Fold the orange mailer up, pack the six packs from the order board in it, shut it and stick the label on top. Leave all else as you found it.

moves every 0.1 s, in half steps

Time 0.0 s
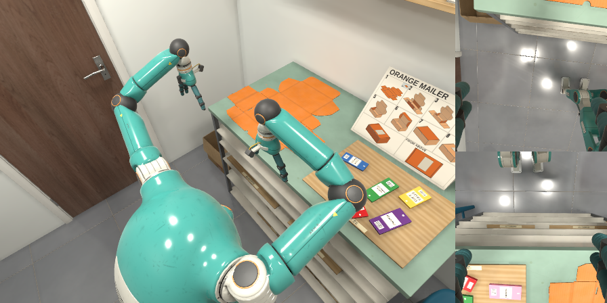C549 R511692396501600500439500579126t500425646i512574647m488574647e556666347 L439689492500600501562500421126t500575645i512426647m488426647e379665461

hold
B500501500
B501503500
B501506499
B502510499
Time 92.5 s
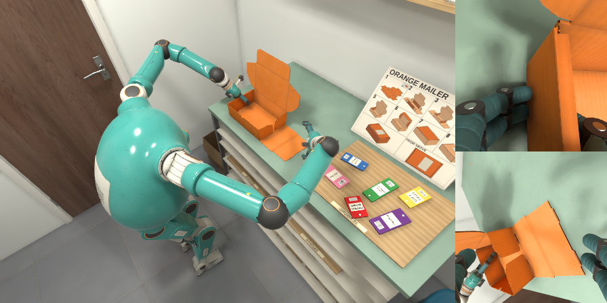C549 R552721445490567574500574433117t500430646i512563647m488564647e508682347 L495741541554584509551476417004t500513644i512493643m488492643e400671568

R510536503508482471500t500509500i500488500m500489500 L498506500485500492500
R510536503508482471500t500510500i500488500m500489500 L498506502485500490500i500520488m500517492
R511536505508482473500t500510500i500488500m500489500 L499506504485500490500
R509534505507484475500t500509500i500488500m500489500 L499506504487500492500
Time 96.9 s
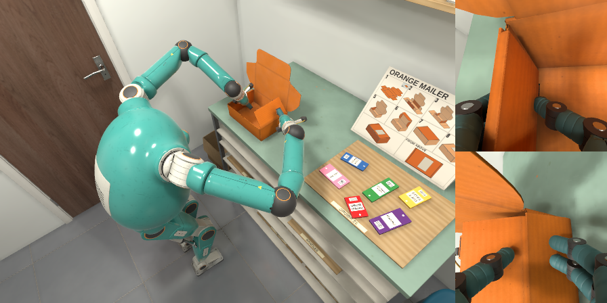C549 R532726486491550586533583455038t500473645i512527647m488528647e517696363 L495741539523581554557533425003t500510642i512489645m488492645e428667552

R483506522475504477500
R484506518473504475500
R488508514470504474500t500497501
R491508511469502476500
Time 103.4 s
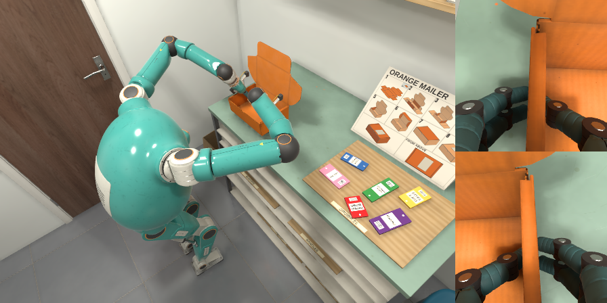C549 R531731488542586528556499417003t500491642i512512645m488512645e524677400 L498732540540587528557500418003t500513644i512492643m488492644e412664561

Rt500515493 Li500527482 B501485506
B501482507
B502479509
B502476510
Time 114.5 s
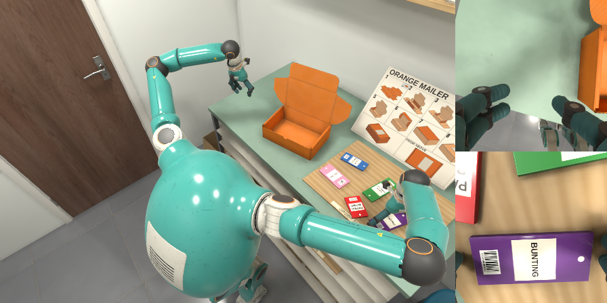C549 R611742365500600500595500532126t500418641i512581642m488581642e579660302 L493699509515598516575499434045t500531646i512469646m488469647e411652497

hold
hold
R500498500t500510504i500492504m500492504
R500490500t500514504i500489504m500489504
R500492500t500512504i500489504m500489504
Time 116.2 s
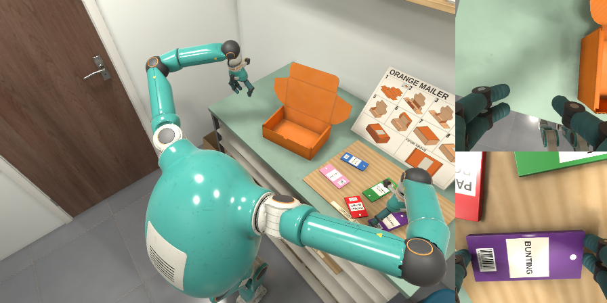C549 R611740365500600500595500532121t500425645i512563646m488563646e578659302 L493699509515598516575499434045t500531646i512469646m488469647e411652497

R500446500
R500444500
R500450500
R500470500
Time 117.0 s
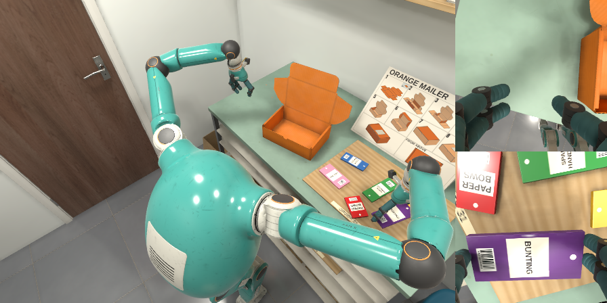C549 R611727365500600500595500532121t500425645i512563646m488563646e576657300 L493699509515598516575499434045t500531646i512469646m488469647e411652497

R473486542500512500500
R460480564500518500500
R452476579500522500500
R449474586500522500500
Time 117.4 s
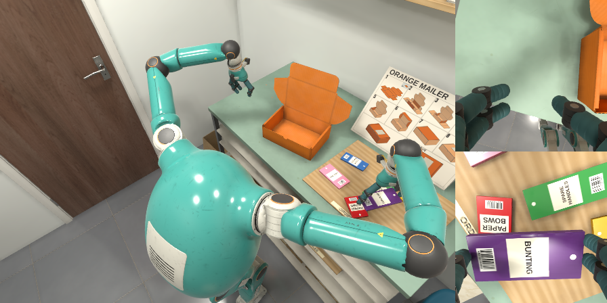C549 R602722380500600500598500518121t500425645i512563646m488563646e581661306 L493699509515598516575499434045t500531646i512469646m488469647e411652497

R447476586498522500500
R445478586500524502500e540526575
R445482588500524502500
R447486588500524500500
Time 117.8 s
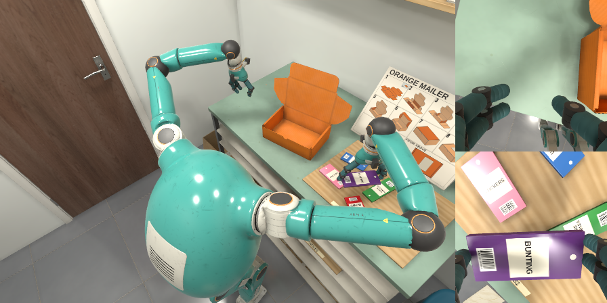C549 R591718398500600500600500501121t500425645i512563646m488563646e590667322 L493699509515598516575499434045t500531646i512469646m488469647e411651496

R445490588500524500500
R445494588500526502500
R445498588500526502500
R445500590500524500500e504508602
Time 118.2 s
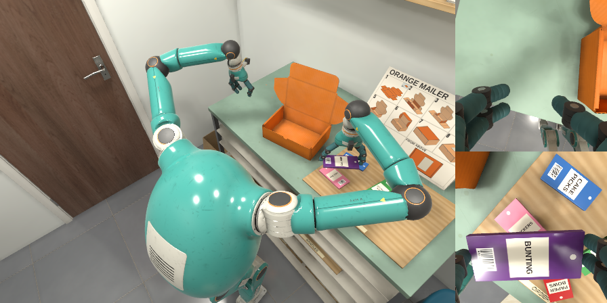C549 R579717417499600500598500482121t500425645i512563646m488563646e595672343 L493699509515598516575499434045t500531646i512469646m488469647e411651497

R445500590500524500500
R445498588500524500500
R445500588502524500500
R447500588502524500500
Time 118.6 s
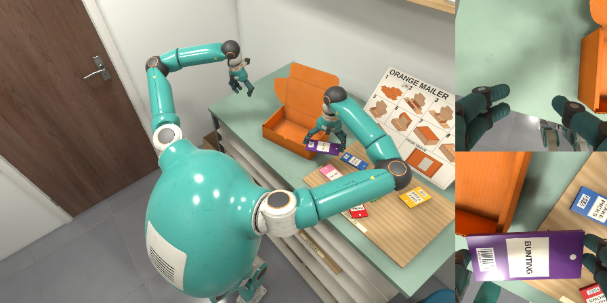C549 R569717434500600500594500467121t500425645i512563646m488563646e593673366 L493699509515598516575499434045t500531646i512469646m488469647e411651497

R445500588500524500500
R445500588500524500500
R445500588500524500500
R445500588502524500500
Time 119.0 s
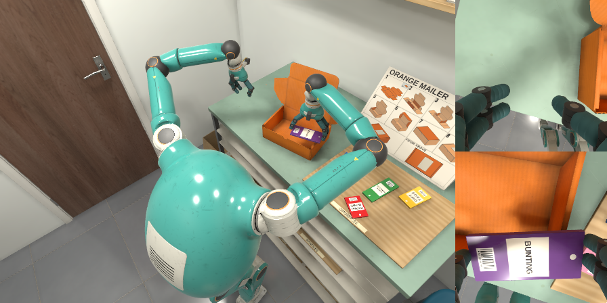C549 R556717456500600499586500448121t500425645i512563646m488563646e584673386 L493699509515598516575499434045t500531646i512469646m488469647e411651497

R447502588502524500500
R452516579502522500500
R457534568502518500500
R473560542500512500500
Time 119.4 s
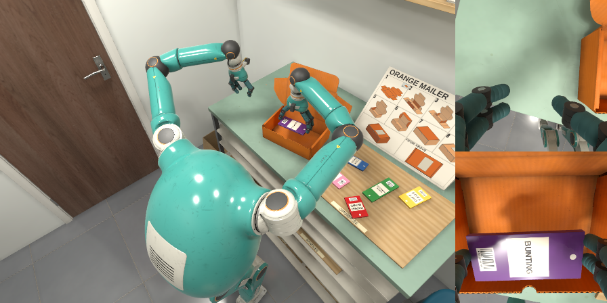C549 R546722472500600500577500436121t500425645i512563646m488563646e572674402 L493699509515598516575499434045t500531646i512469646m488469647e411651497

R488576518
R499582504
R500574500
R500560500502500500500
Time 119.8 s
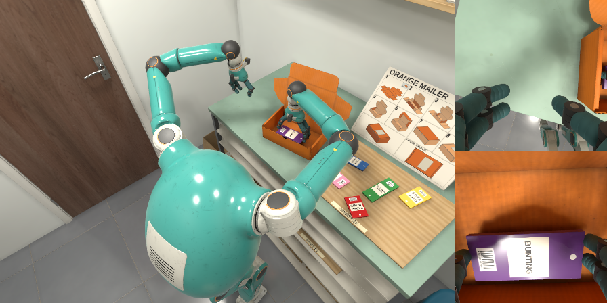C549 R546739473500600499576500435121t500425645i512563646m488563646e571683404 L493699509515598516575499434045t500531646i512469646m488469647e411651497

R500542500
R500520500
R500506500
hold
hold
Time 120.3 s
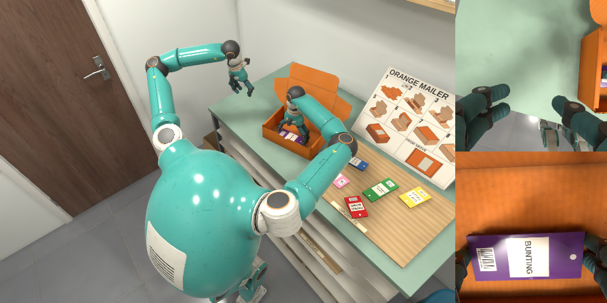C549 R545742473501600500576499435121t500425645i512563646m488563646e571685404 L493699509515598516575499434045t500531646i512469646m488469647e411651497

Rt500502501i500497501m500497501
Rt500499500i500499500m500499500
Rt500499500i500502500m500502500
Rt500498500i500503500m500503500
Rt500497499i500505500m500505500
Ri500509500m500509500
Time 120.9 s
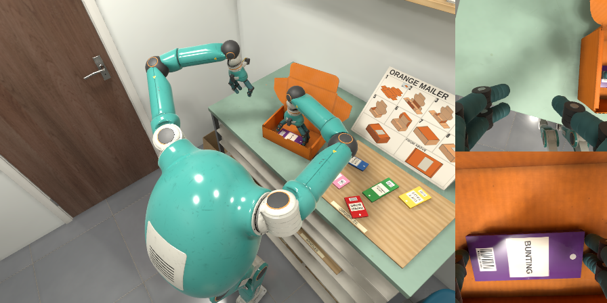C549 R545742473501600500576499435126t500423645i512566646m488565646e571685404 L493699509515598516575499434045t500531646i512469646m488469647e411651497

Rt500501500i500509500m500509500
Rt500504502i500507500m500507500
R502496500m500504500
R502490500t500503501
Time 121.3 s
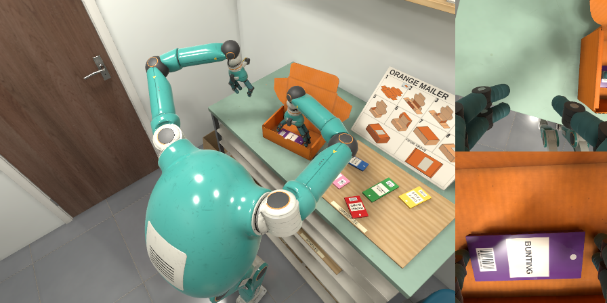C549 R545742473500600500576500435126t500424645i512576646m488576646e571685404 L493699509515598516575499434045t500531646i512469646m488469647e411651497

R500472500t500502500i500499500m500499500
R500450500i500497501m500497501
R500428500m500497501
R500412498i500498500m500498500
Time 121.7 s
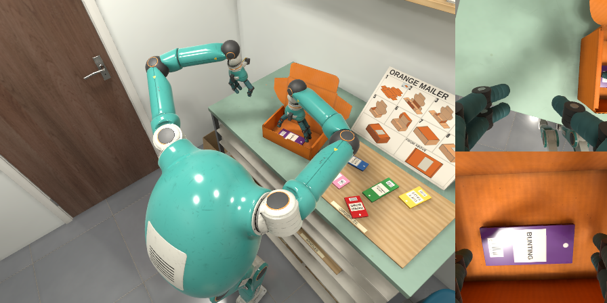C549 R546732473500600500576500435126t500426645i512574647m488574647e572680404 L493699509515598516575499434045t500531646i512469646m488469647e411651497

R510412483500504500500
R524430456500508500500
R539458432498510500500
R547482417498512502500
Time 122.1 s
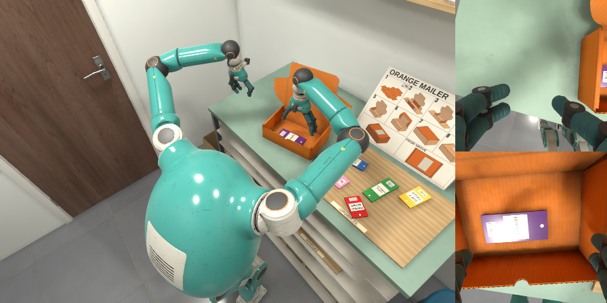C549 R550717465500600500573500431126t500426645i512573647m488573647e577673397 L493699509515598516575499434045t500531646i512469646m488469647e411651497

R549496413500514502500
R549500411500516500500e551494412
R549500411498516500500
R551500411498514500500
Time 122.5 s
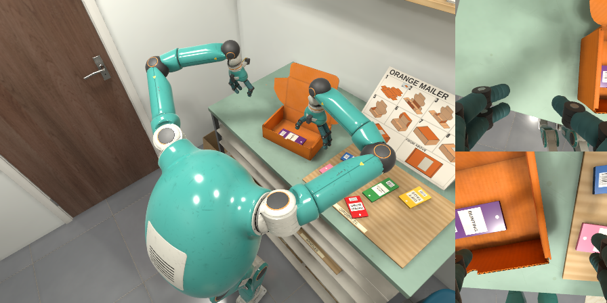C549 R559717448500600501566500425126t500426645i512573647m488573647e588672377 L493699509515598516575499434045t500531646i512469646m488469647e410651497

R551500412498514500500
R551500412498514500500
R547510415498514500500
R544524421500514500500
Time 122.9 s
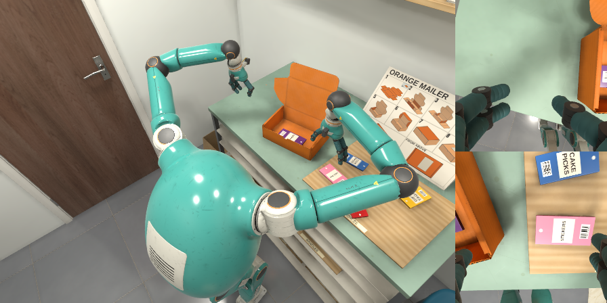C549 R571718427500600500556500417126t500426645i512573647m488573647e594672357 L493699509515598516575499434045t500531646i512469646m488469647e410651497

R536536437498510500500
R523542461498506500500
R512534482
R505518493
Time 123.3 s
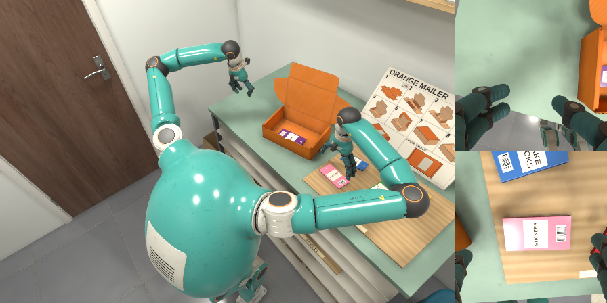C549 R577725417500600500552500414126t500426645i512573647m488573647e595674345 L493699509515598516575499434045t500531646i512469646m488469647e410652497

R500504498
hold
hold
hold
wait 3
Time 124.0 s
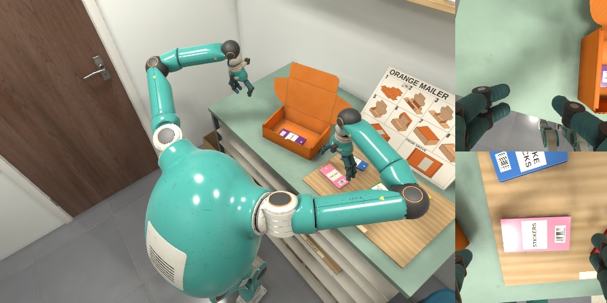C549 R577726417500600500552500414126t500426645i512573647m488573647e595674345 L493699509515598516575499434045t500531646i512469646m488469647e411651497

R500522498500502500500
R499544496
R501556496500502500500e501512494
R502556498e501512494
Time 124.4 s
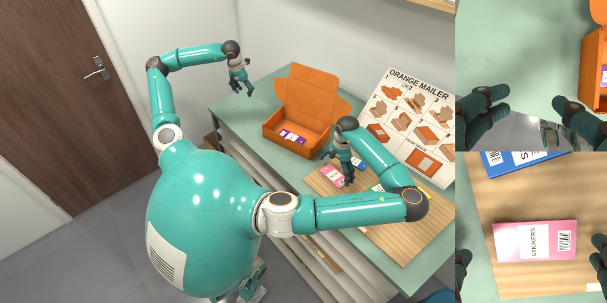C549 R577734416500600500551500414126t500426645i512573647m488573647e595676344 L493699509515598516575499434045t500531646i512469646m488469647e411652497

R502548498502502500500e501518494
R500538498
R500520500
hold
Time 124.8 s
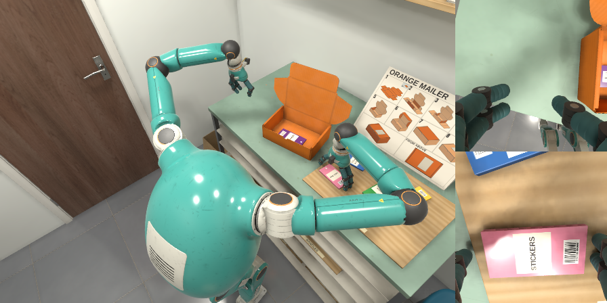C549 R577741416500600500550500413126t500426645i512573646m488574646e595679344 L493699509515598516575499434045t500531646i512469646m488469647e411652497

hold
hold
R500500500t500509500i500491500m500491500
R500496500t500512500i500487500m500487500
Rt500511500i500487501m500487501
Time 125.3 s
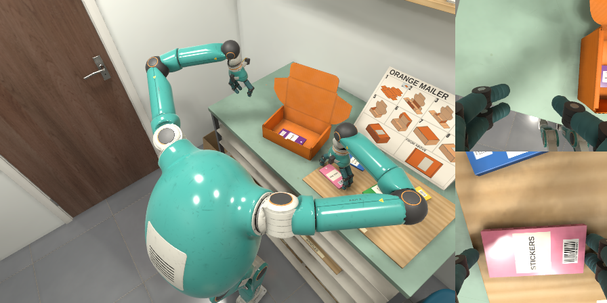C549 R577741416500600500550500413116t500433646i512566646m488567646e595679344 L493699509515598516575499434045t500531646i512469646m488469647e411652497

Rt500508500i500488500m500487500
Rt500503500i500488500m500493500
Rt500498501i500498501m500498501
Ri500501501
hold
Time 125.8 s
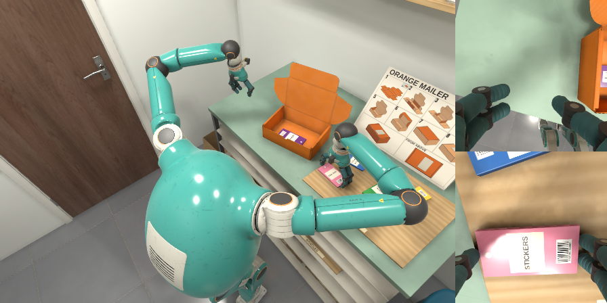C549 R577741416500600500550500413108t500434646i512560647m488559647e595679344 L493699509515598516575499434045t500531646i512469646m488469647e411652497

R502506500t500506501i500496500m500496500
R502508500i500495500
R500506500t500505500i500494500m500497500
R500502500
R500494500
R500484500
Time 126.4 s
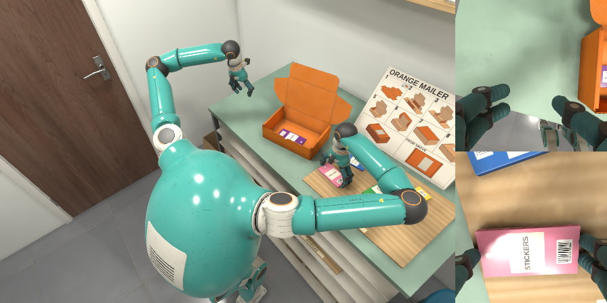C549 R577740416500600500550500413106t500436645i512558646m488559646e595679344 L493699509515598516575499434045t500531646i512469646m488469647e411652497

R500464500500500500500
R500448498
R500442500
R500450500
